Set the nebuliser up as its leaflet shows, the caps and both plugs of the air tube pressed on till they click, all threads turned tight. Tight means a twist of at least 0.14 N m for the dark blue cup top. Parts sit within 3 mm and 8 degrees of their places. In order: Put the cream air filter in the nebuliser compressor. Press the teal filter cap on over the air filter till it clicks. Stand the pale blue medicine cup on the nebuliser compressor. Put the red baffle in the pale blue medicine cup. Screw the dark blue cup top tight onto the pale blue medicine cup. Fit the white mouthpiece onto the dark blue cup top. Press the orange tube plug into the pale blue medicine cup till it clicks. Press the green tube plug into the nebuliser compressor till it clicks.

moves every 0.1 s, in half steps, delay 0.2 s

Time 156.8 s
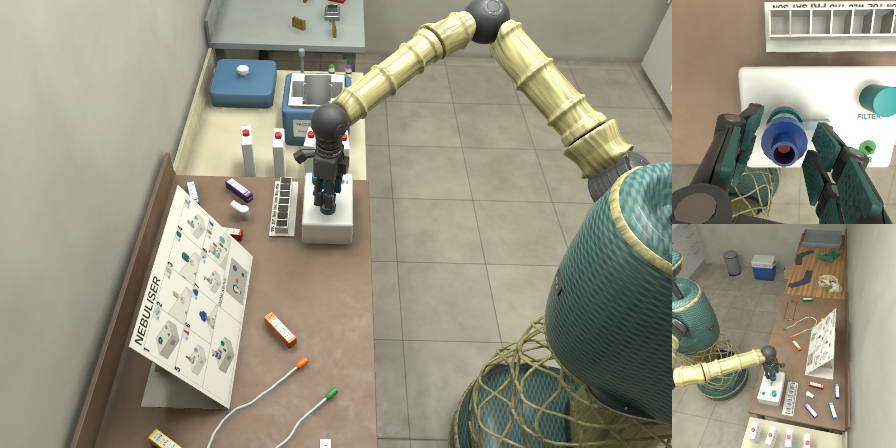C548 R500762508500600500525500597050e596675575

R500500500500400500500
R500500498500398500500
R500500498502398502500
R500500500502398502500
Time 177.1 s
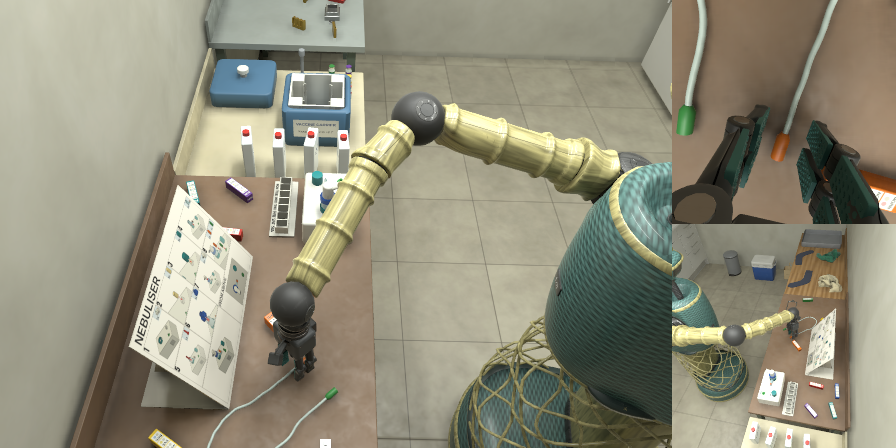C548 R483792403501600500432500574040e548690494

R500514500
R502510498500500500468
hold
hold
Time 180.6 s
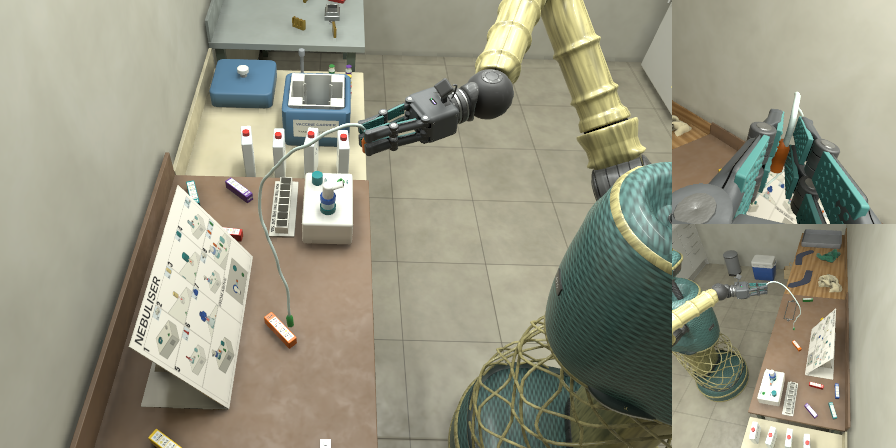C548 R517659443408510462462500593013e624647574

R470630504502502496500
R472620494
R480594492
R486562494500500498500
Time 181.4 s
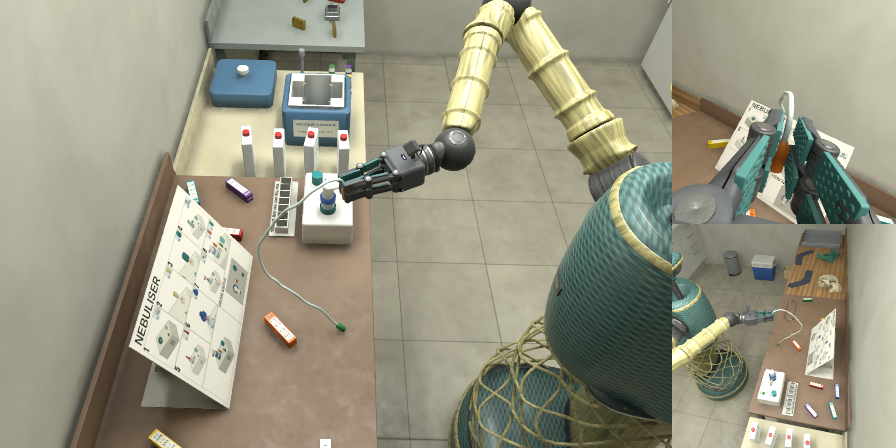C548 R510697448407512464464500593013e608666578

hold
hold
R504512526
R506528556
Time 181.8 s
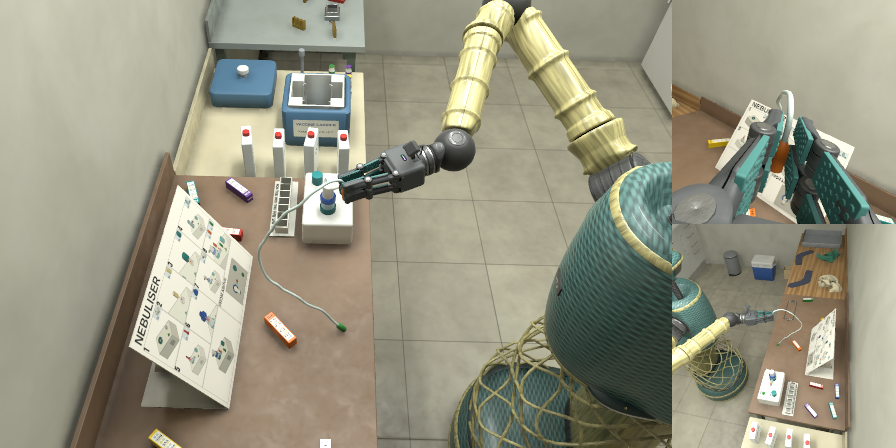C548 R510697448408512464464500593013e608666578

R510538582498500502500
R511544594
R511546596500500502500
R511546596500500502500
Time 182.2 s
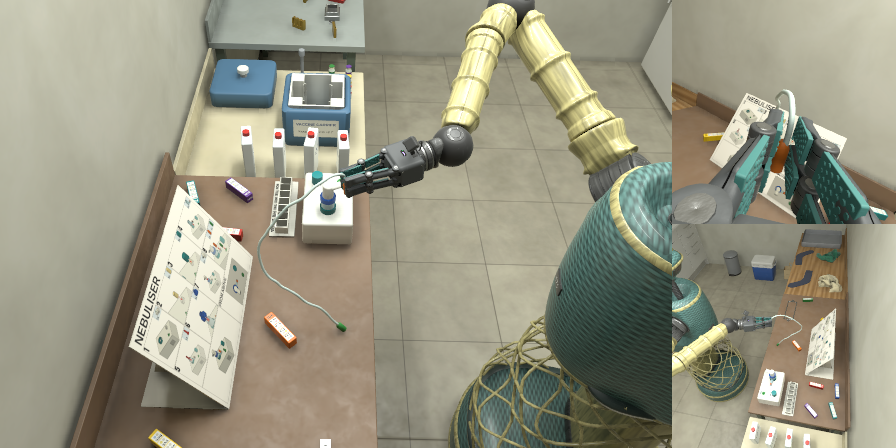C548 R512703462407511464464500593013e619678591

R513544596500500502500
R513548596500500502500
R508548594
R504550594500500502500
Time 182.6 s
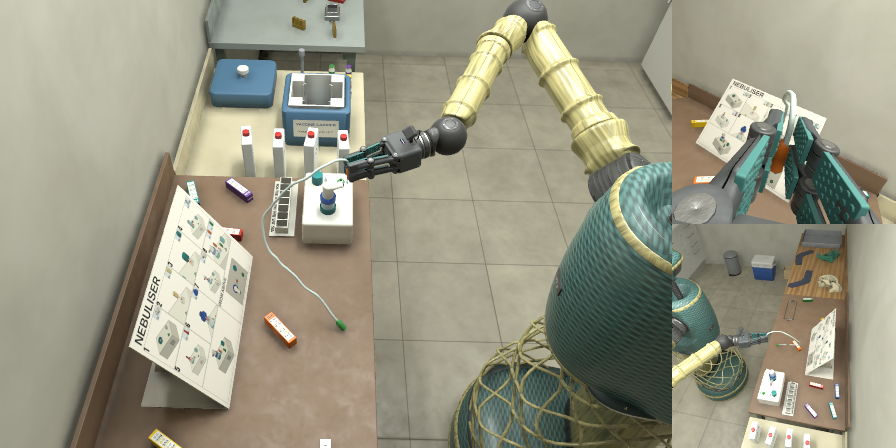C548 R514714483407510464464500593013e637694604

R496554590498500504500
R486562584498500504500
R470568574498502506500
R462570562496502508500e510546508
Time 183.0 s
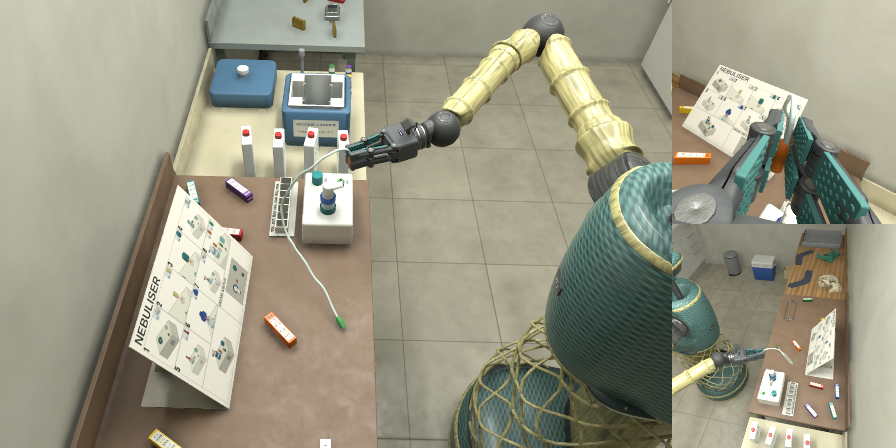C548 R515725503407508464463500593013e653709610

R458574554496500508500e494530502
R460578546498500508500e484520500
R470582530
R480584516
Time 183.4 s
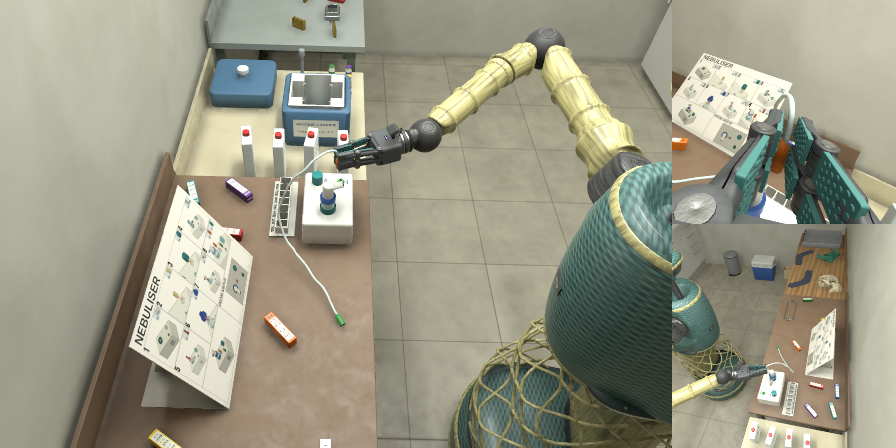C548 R507742517407502464464500593013e652717611

R490572506500500502500
R496554500
R500530498
R500508498
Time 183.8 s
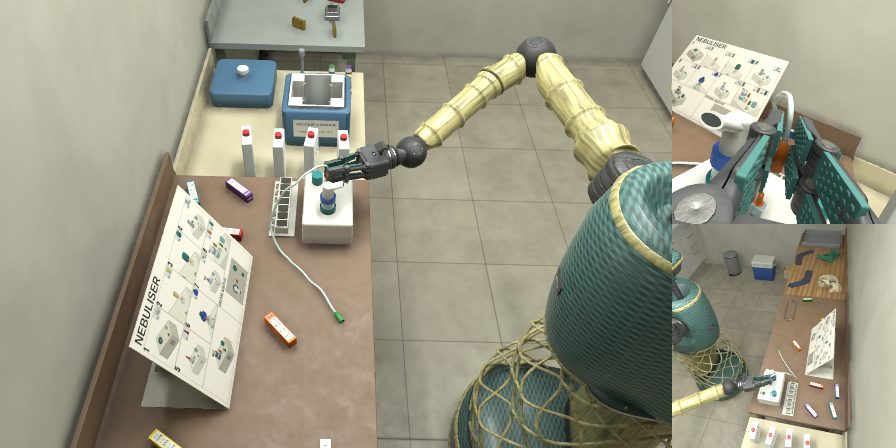C548 R503759521407500464464500593013e648724611

hold
hold
hold
hold
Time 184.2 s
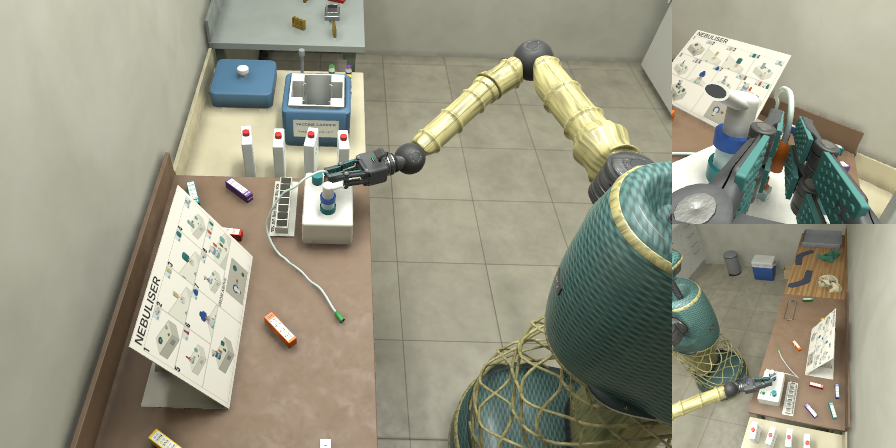C548 R503761521407500464464500593013e648724611

hold
hold
R500498498
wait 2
R504500496
R506502494
R506504494
R502508496
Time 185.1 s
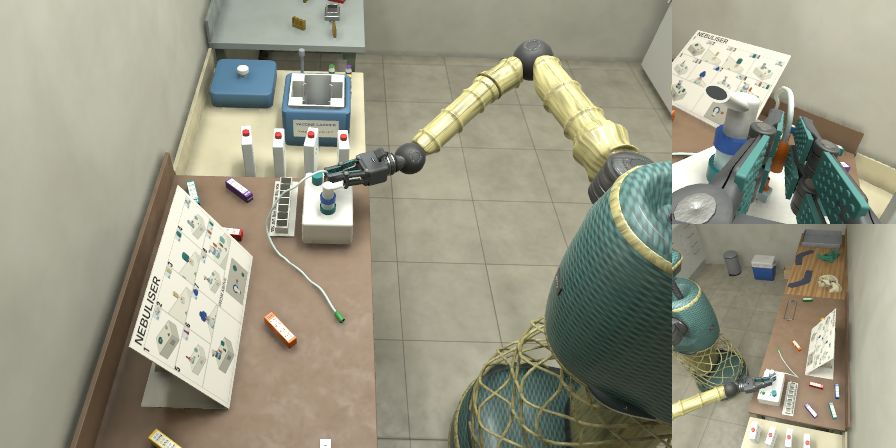C548 R504761520407500464464500593013e648724611

R500512498
R500512498
R500514498
R500518500
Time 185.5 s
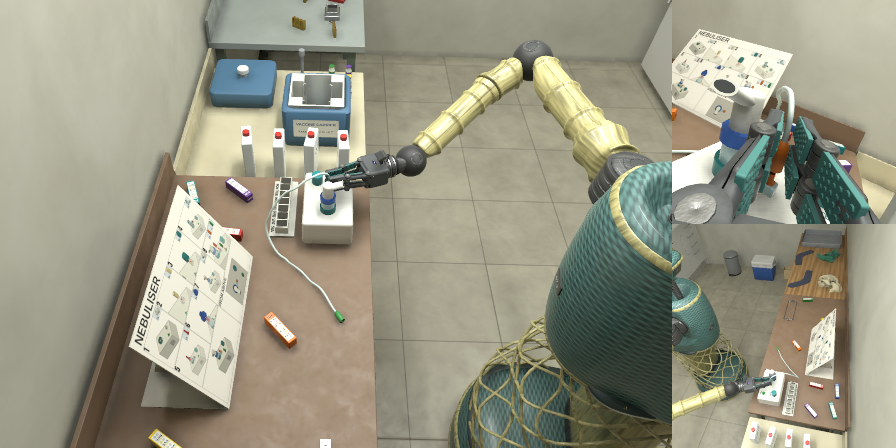C548 R504763520407500464464500593013e648725611

R500512500
hold
hold
R500516500
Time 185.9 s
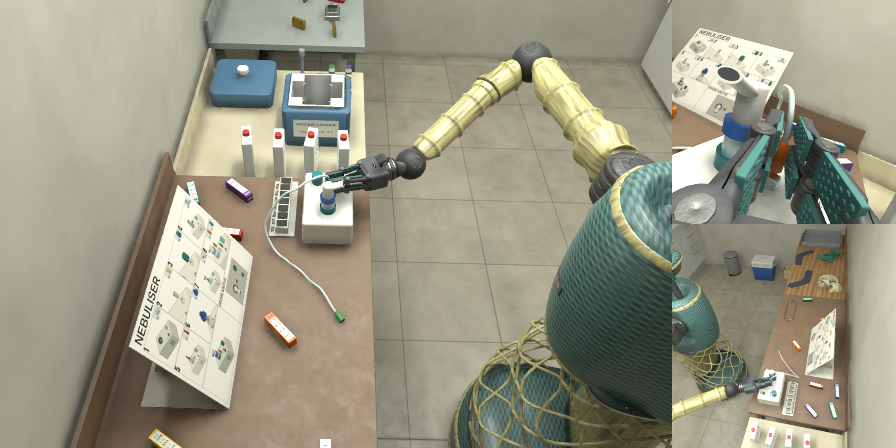C548 R504765520407499464464499593013e647726610

R500524500
R500528500
R498532500500500496500
R498538500
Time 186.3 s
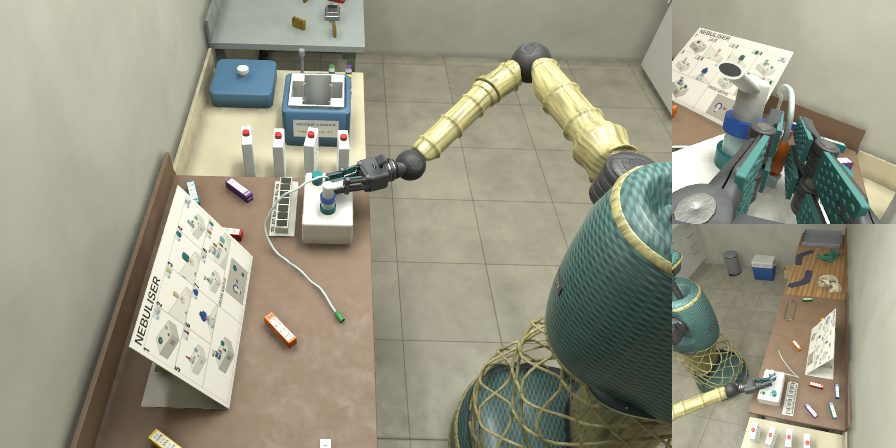C548 R504766520407498464464499593013e647727610

R500540500
R500536500
hold
hold
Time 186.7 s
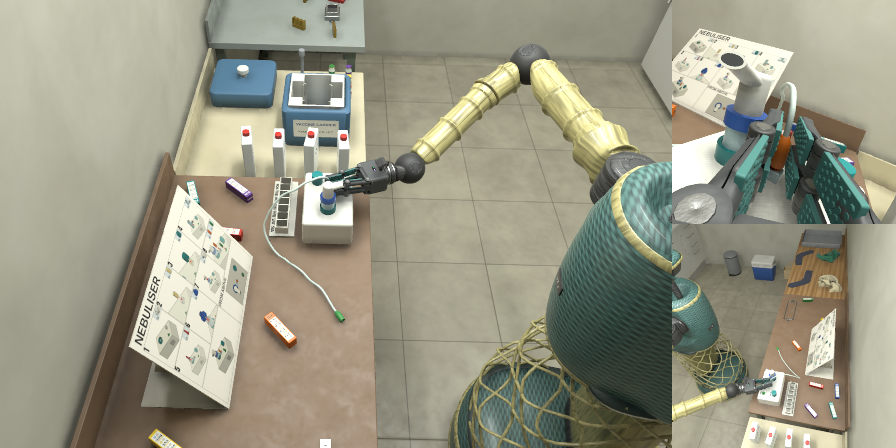C548 R504768519407497464464499593014e646728610

hold
hold
R498512500
R498500500500500492510
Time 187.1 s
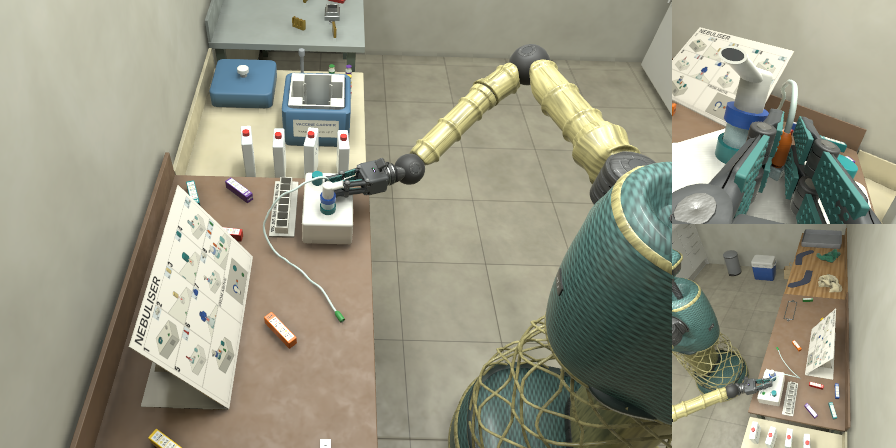C548 R504768519407497464464499593013e646728610

R498498500500500494507
R498496500
R500496500502500500500
hold
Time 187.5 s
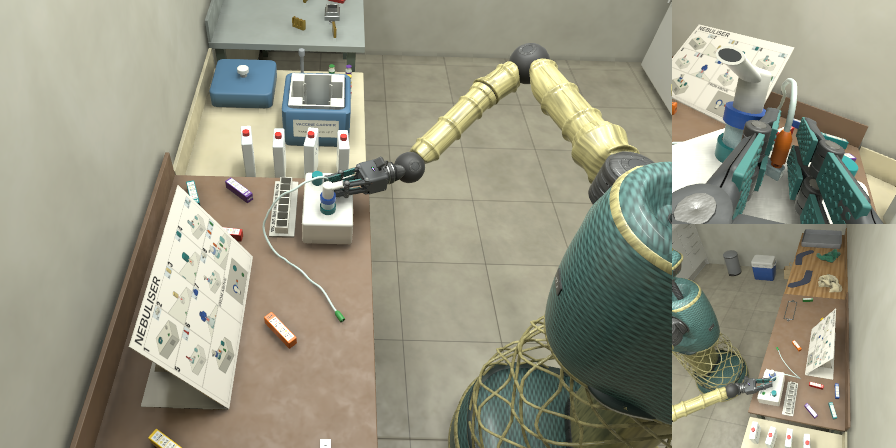C548 R504768519407500464464501593020e646727610

hold
hold
hold
R500492498
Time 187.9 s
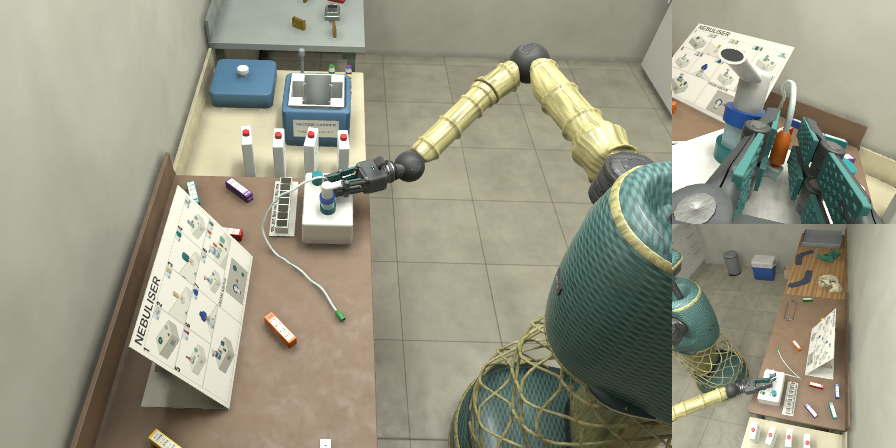C548 R504768520407500464464500593020e646727610

R500484498500500500479
R500486498
hold
hold
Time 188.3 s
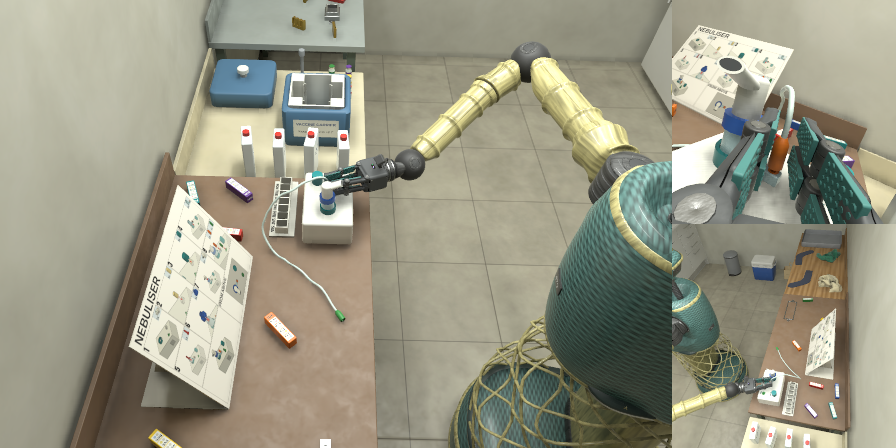C548 R504766519407500464464500593014e647726610

R500502498
R500510498
R500516498
R498524500
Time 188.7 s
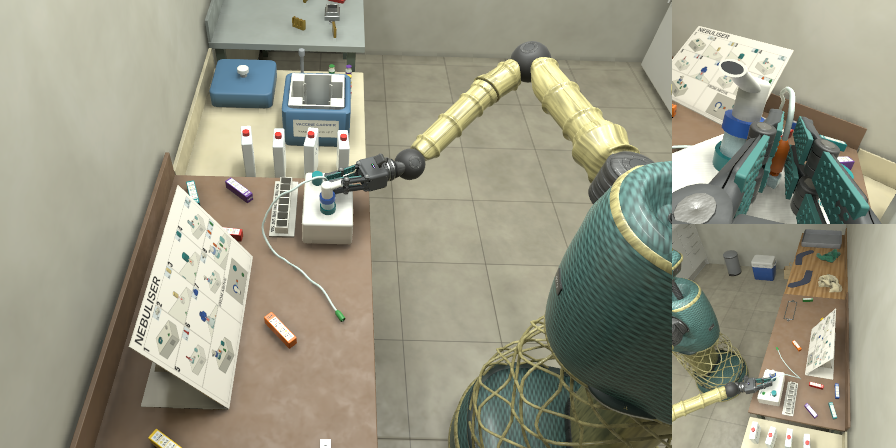C548 R504766519407500464464500593013e646726610

R498534500
R498542500
R496546500
R496544500
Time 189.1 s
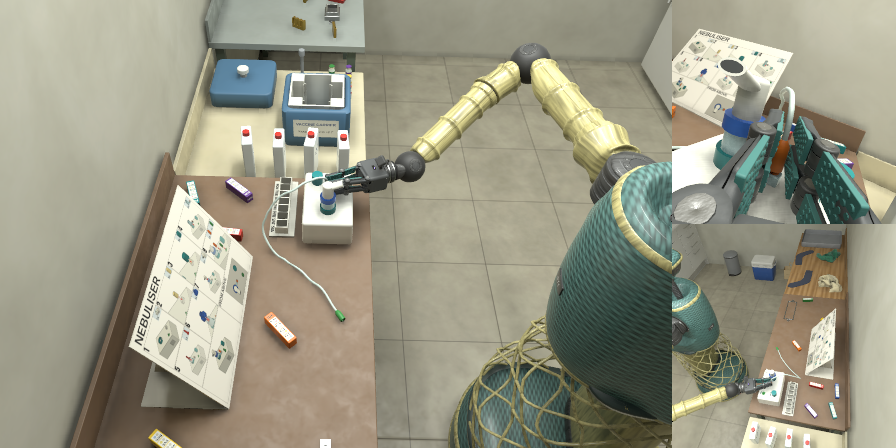C548 R504766519407497464464499593013e646727610

hold
hold
hold
R498516500
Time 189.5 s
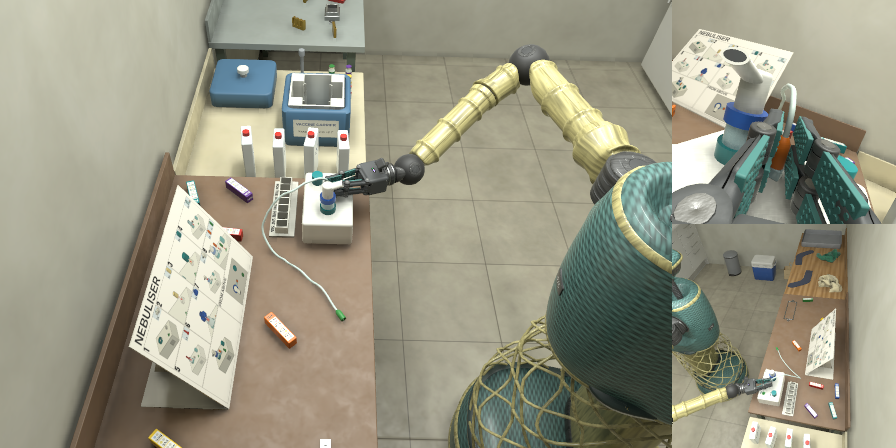C548 R504768519407496464464499593013e645728610

R498500500502500492510
R498496500502500494507
hold
hold
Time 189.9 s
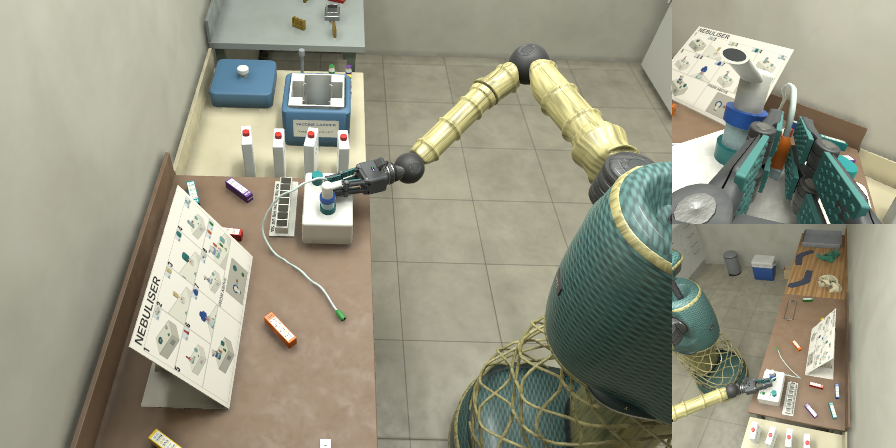C548 R503768520407499464464500593020e646727610

hold
hold
hold
hold
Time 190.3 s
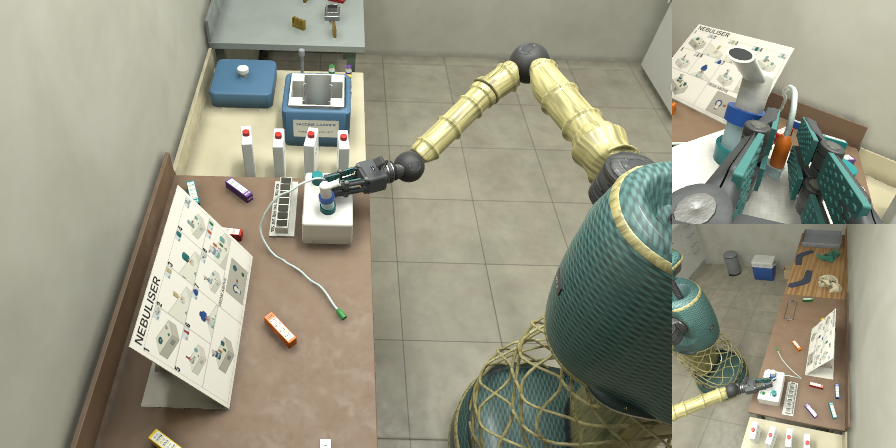C548 R503768519407500464464500593020e646727610

R528494510500500498500
R552484520500502498500
R546462518502510494500
R522444508504514488500
R508436500504516486500
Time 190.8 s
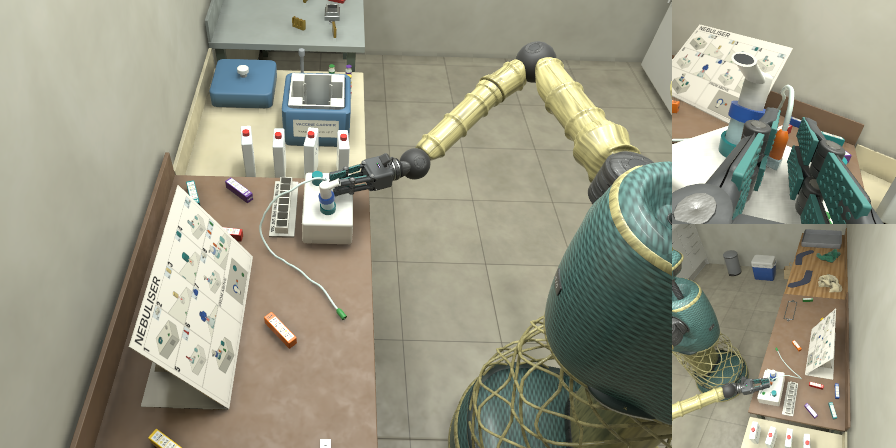C548 R511765523406501466466500594020e656725612

R506434498504516486500e506458498
R506434500504516486500e498458494
R502434500504518486500e492450494
R498434490502522480500e472434488
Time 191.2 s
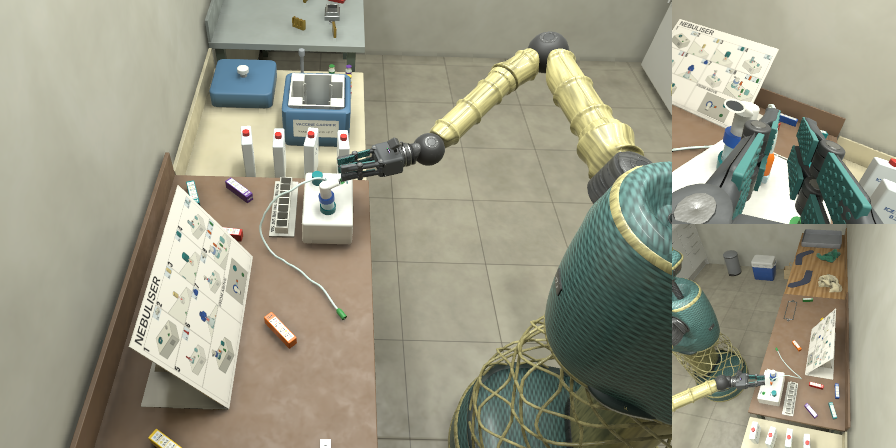C548 R513751523403511477477500597020e658715612

R498432478502528474500
R498440468502534470503
R494468448500540464500e384410453
R492498426498544460505e346436439
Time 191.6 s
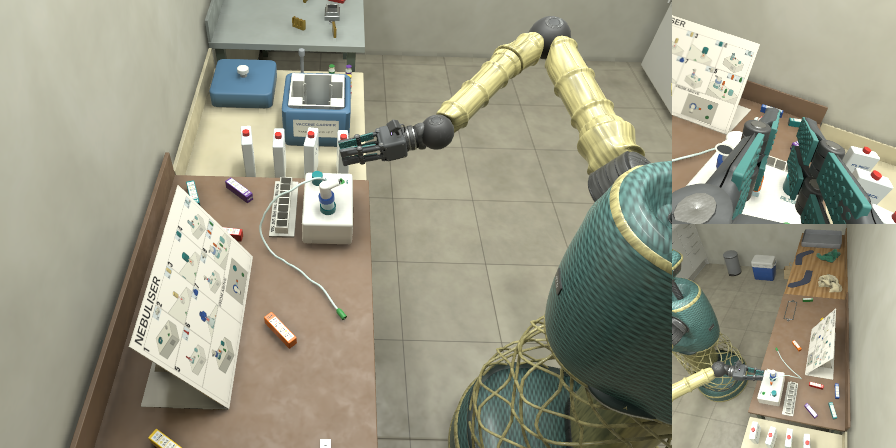C548 R512736521404527495495501600020e648697607

R492528410494544458500e324468427
R491544402490542460503e320492417
R491552400486540462500e333492407
R491554398484538464500e353484399
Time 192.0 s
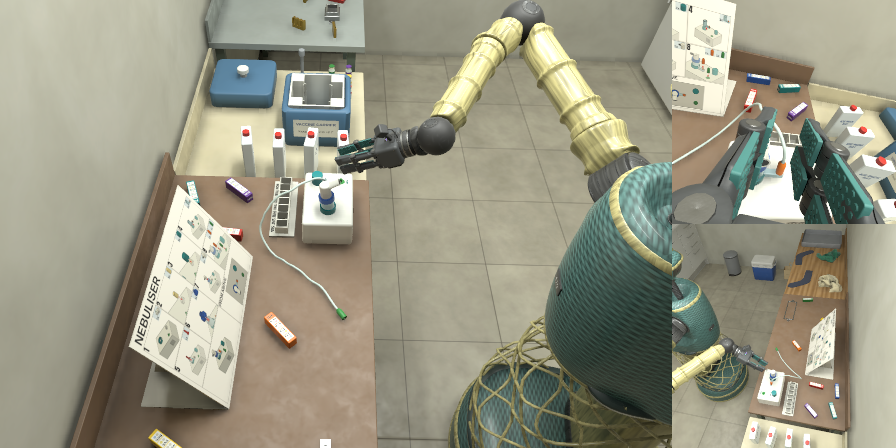C548 R511737505419554522526500596029e614689593

R493552396484536464500e371488399
R493550398480532464505
R493552400478530466500
R493550402476528468500
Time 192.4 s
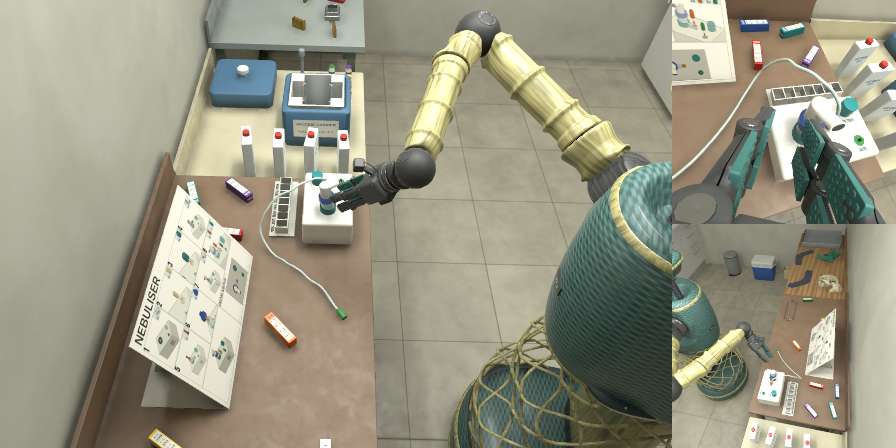C548 R510749484445577534552500585033e586687571

R493550400474526470500e428540430
R493550402472524472505e436550436
R491554404472522472500e444556444
R492558408470522474500e452562450
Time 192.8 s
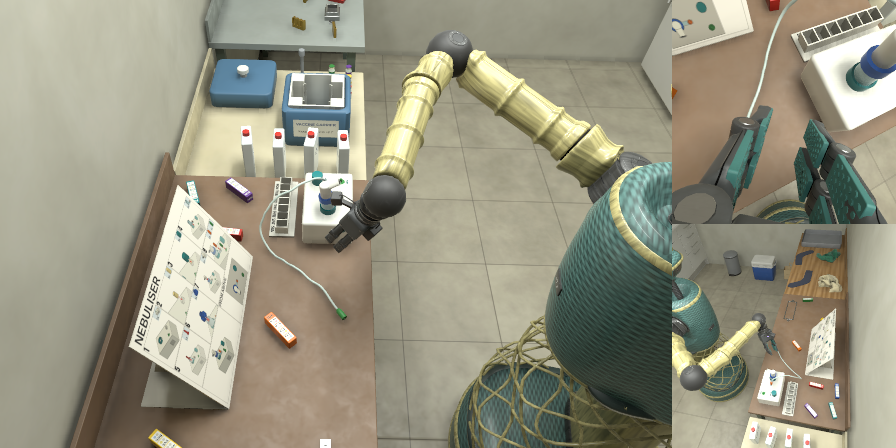C548 R508760462472592527569500572038e569694555

R494570420470520476500e464574468
R496578440472518480500
R496570466478512486500
R498552488484508492500
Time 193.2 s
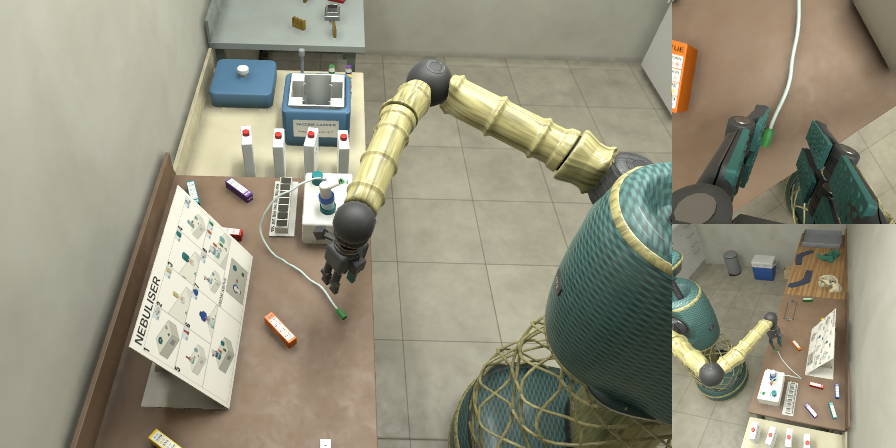C548 R507774443495599509580499560039e560709546

R500528498
hold
hold
hold
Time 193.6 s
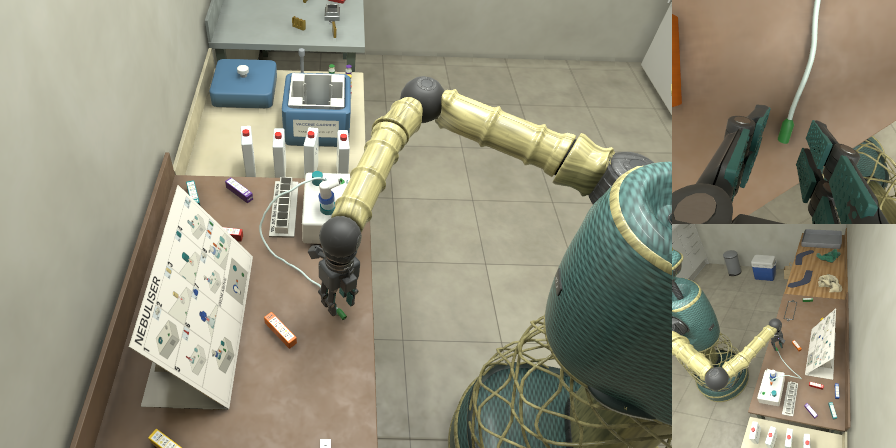C548 R507783440500600500583500556039e560715547

hold
hold
R500500502
hold
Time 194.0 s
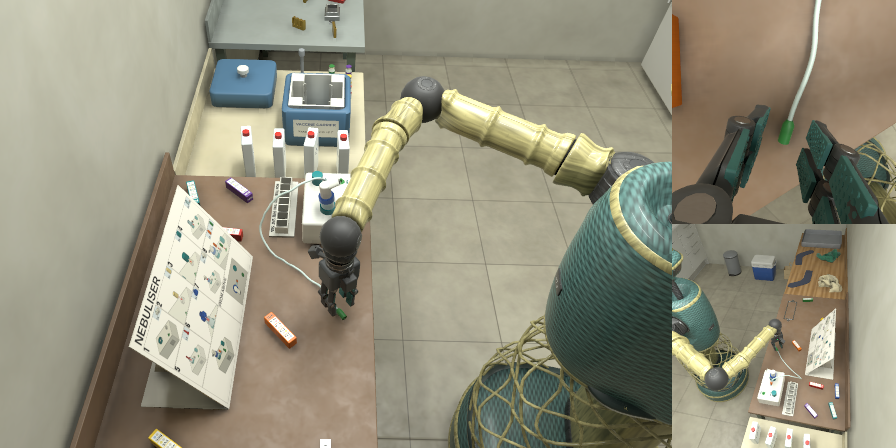C548 R507783440500600500583500556039e560715547

hold
hold
R502518506500498500500
R502536512500496500500
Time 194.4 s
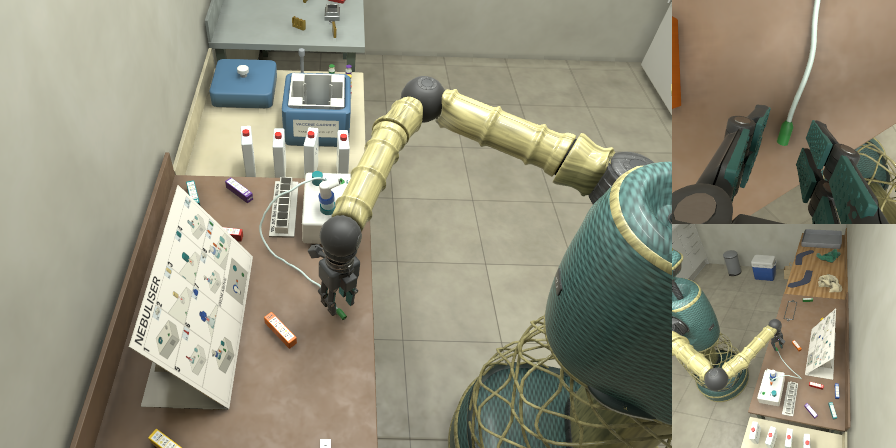C548 R507783440500600500583500556039e560715547

R502542510
R500538504500498500500e500524502
R500534500e498524498
R500532498e498518498
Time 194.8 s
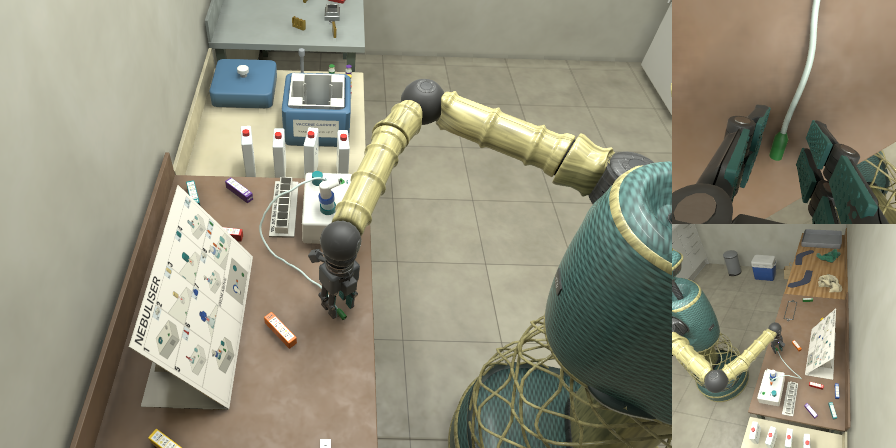C548 R507792442500600500582500558039e561719549

R500518498e498510498
hold
R500510500500500500468
hold
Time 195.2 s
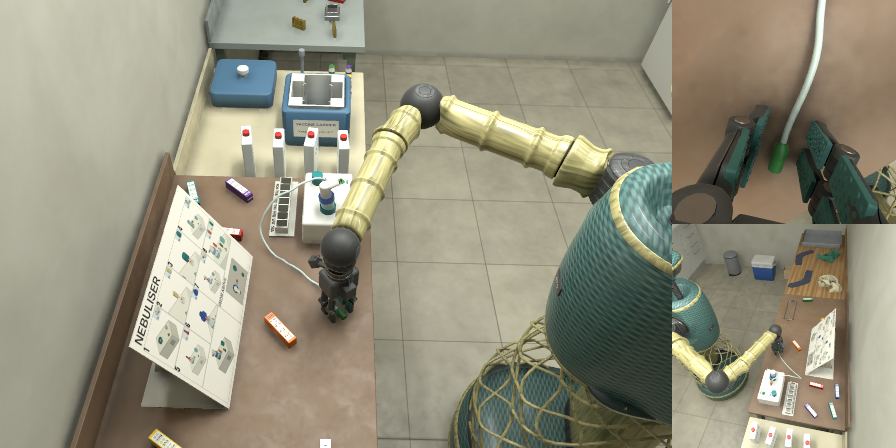C548 R507795442500600501582500558039e560721548

hold
hold
hold
hold
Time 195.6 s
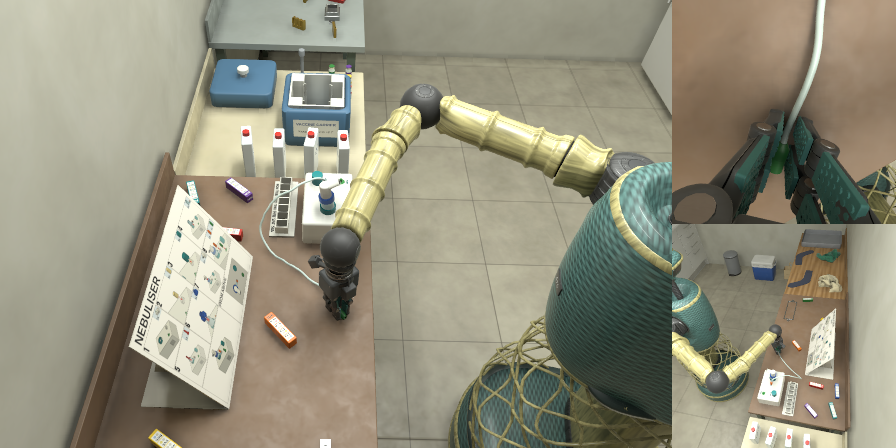C548 R507795442500600500582500558013e560721548

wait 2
R502478500
R504444506502498502500
R510414524510492508500
R518408544518484514500e522434524
R522418562524478520500
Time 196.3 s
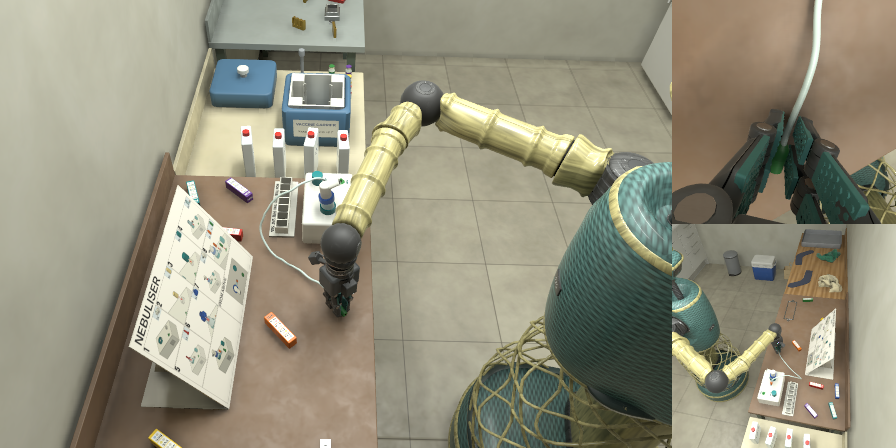C548 R508787443499600502581500559013e562714550

R526432576528474524500
R530438582530472528500
R530440582528472530500e556444552
R528440580526472532500e564454560
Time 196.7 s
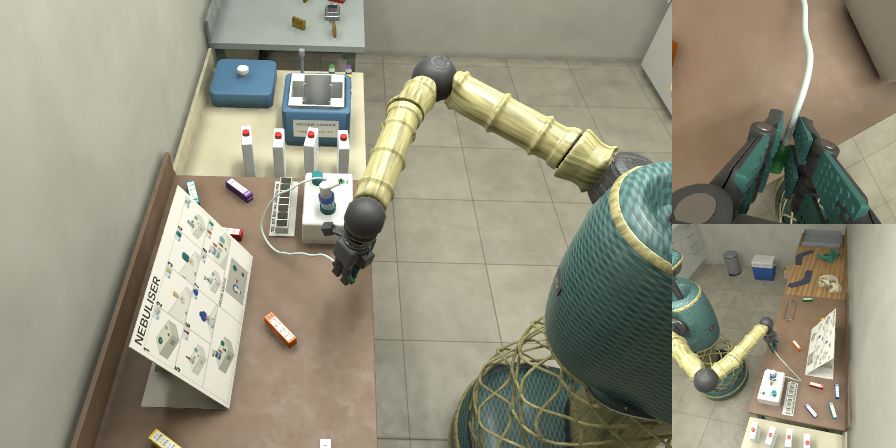C548 R513770458480596518569501572013e571699560

R528442580524472532500e572462566
R526444580522470534500
R522450578520470534500
R518456576516468534500
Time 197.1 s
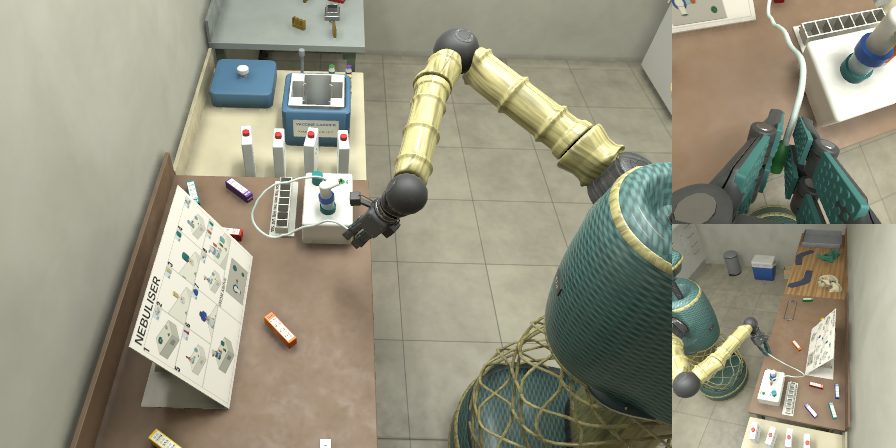C548 R519757475453584527551501586013e587691575

R512462572514466532500
R508470570510464532500
R504476568508464532500
R498482566504462532500e642546575
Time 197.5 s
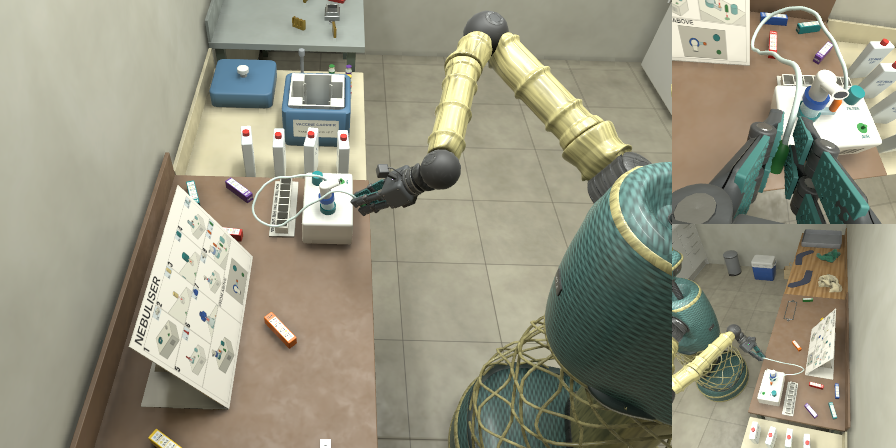C548 R522747492428566520527500596013e612693593

R494488562502460530500e648550567
R492492558500458528500
R490498558498456526500
R486502558496456526500
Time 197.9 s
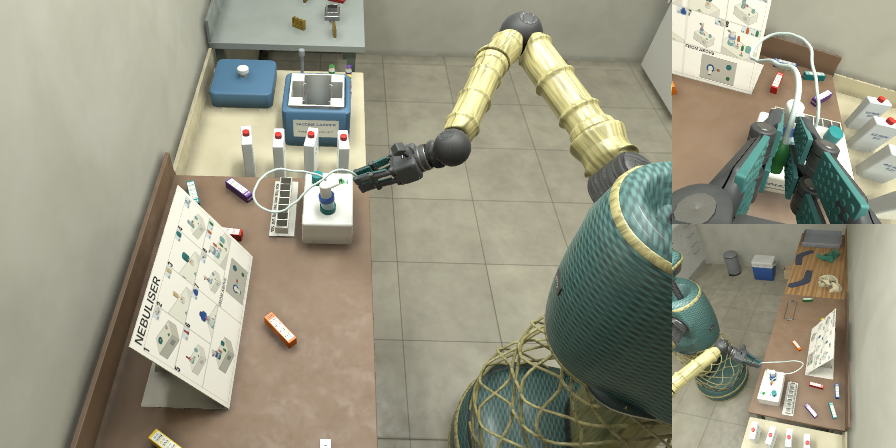C548 R522744506412547498498500600013e642705608

R484504556494456524500
R484508550492458520500
R484510546490462516500
R486508536492468514500
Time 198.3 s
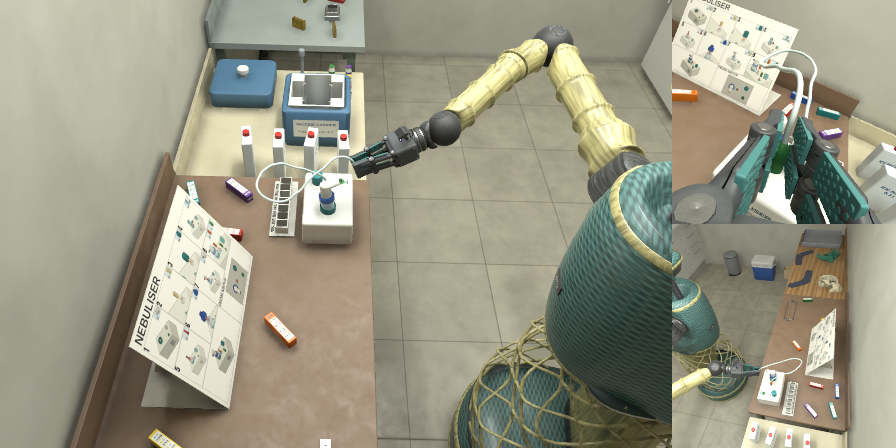C548 R519745518410530468466499594013e665717612

R488502524494478510500
R490500516496486506500
R492500514496490506500
R494500514496490506500
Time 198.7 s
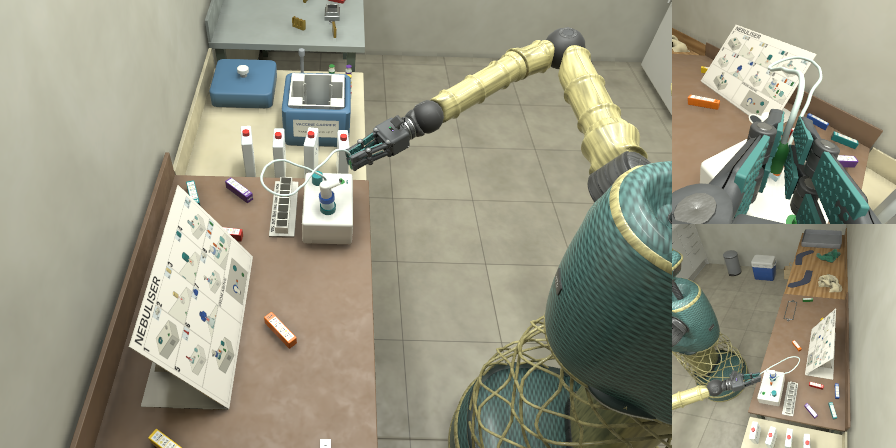C548 R517746525417520448447500585013e668712612

R494502516496488504500
R494502516498488504500
R490506520496480508500
R486516536490468512500
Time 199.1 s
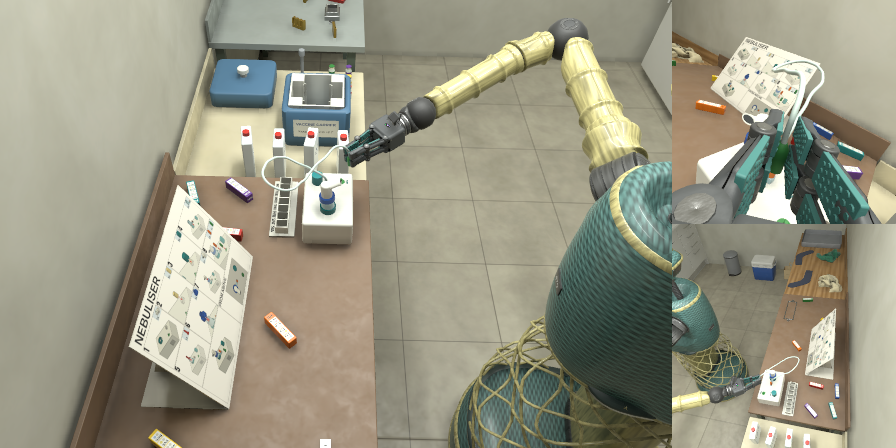C548 R516747529421515440440500580013e666705611

R482536540486462512500
R480560530488468510500
R482568514492478508500
R490560500
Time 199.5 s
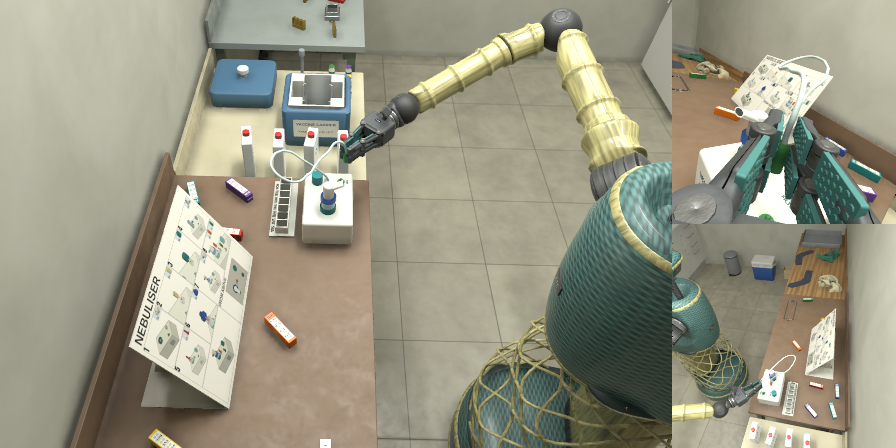C548 R513752536437504423423500564013e653700609

R496542492
R500518494500502500500
hold
hold
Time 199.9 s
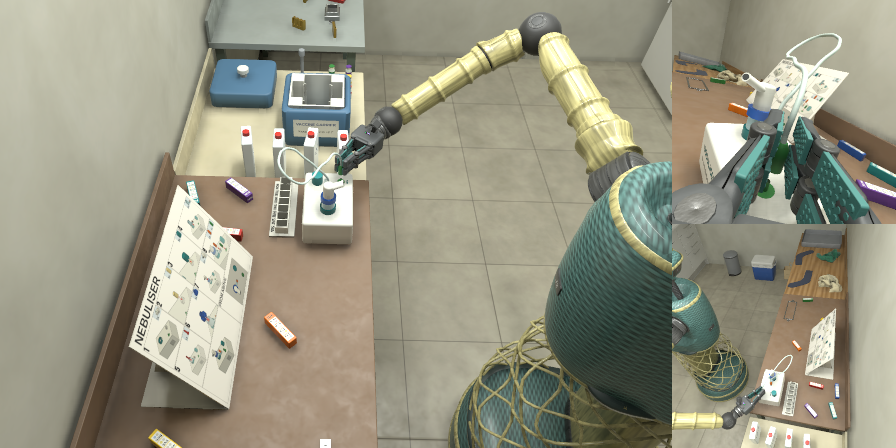C548 R511764536442500419419500558013e646703608

hold
hold
R500498498
hold
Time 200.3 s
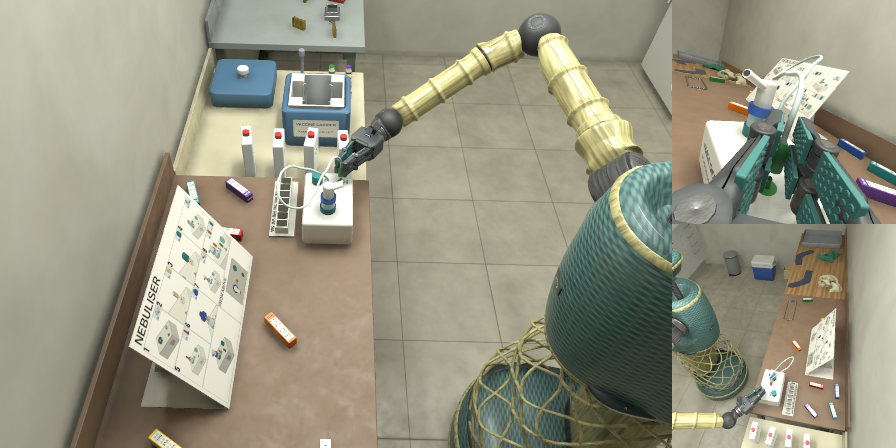C548 R511764536442500419419500558013e646703608

hold
R500498498
hold
hold
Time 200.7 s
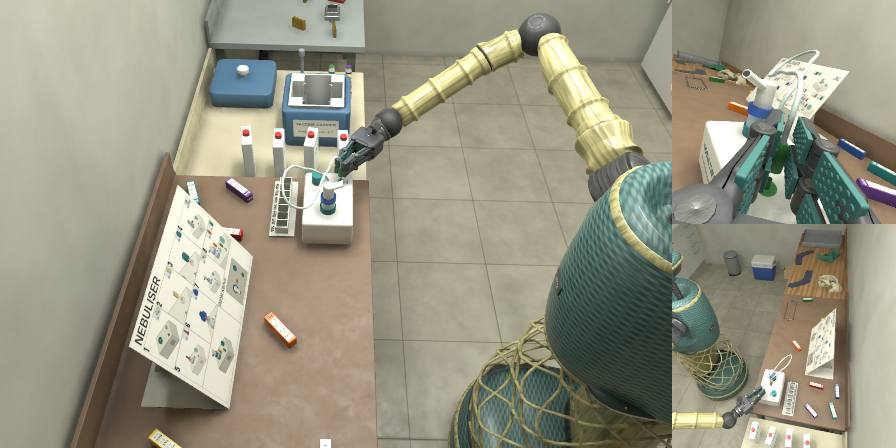C548 R511764536442500419419500558013e646703608

hold
hold
hold
hold
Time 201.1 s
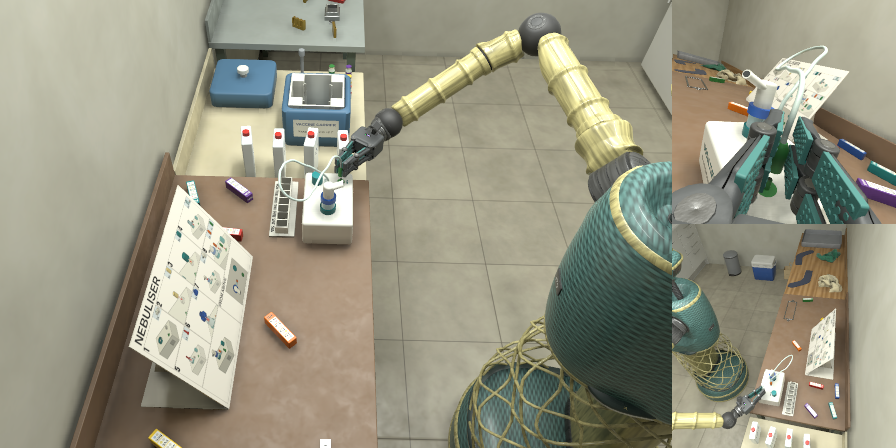C548 R511764536442500419419500558013e646703608

hold
hold
hold
hold
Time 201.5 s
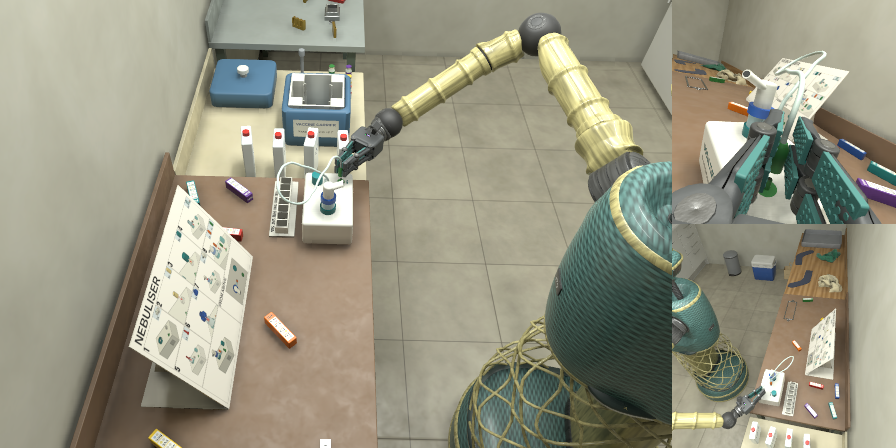C548 R511764536442500419419500558013e646703608

hold
hold
R500506498
R502514498
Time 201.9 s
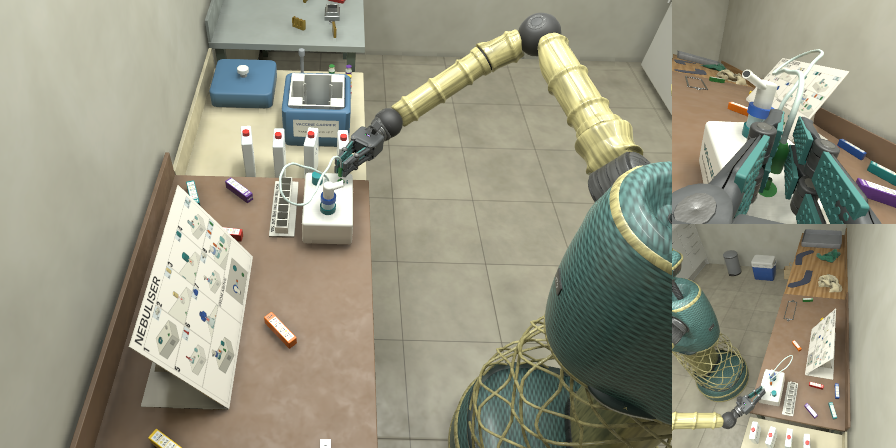C548 R511764536442500419419500558013e646703608

R502516498
R502514500
R500514500
R500516498
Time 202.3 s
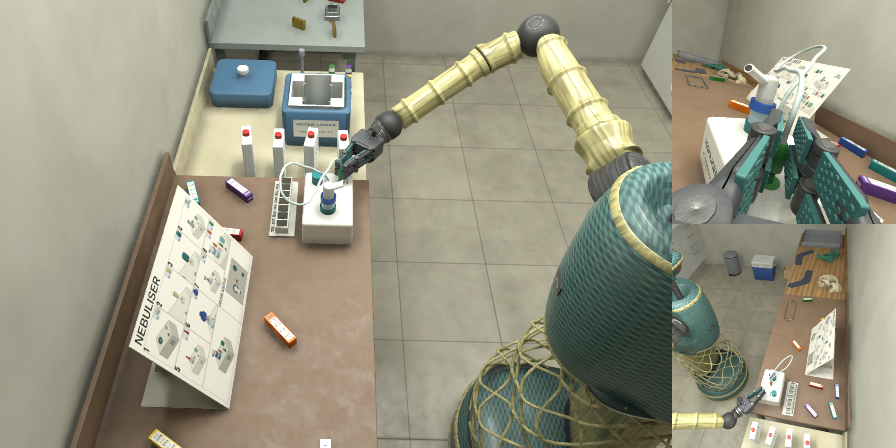C548 R511767536442500419419500558013e645704608

R500518498
hold
hold
hold
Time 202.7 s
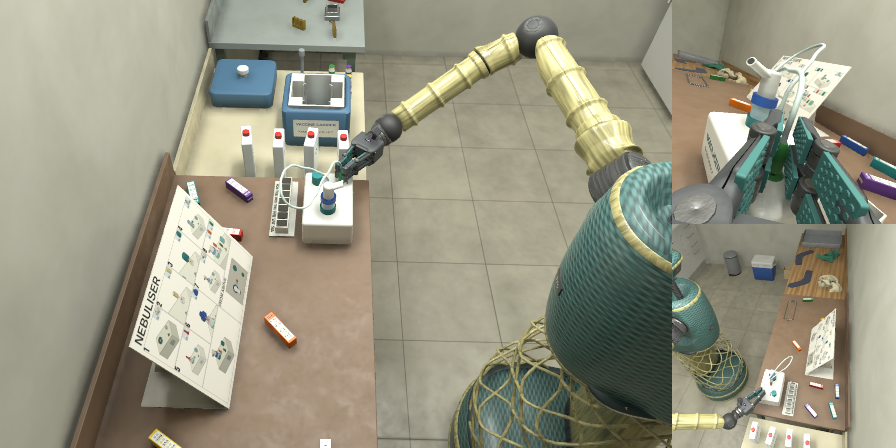C548 R512768536442500419419500558013e644705608

hold
R498514500
R498522500
R498528500
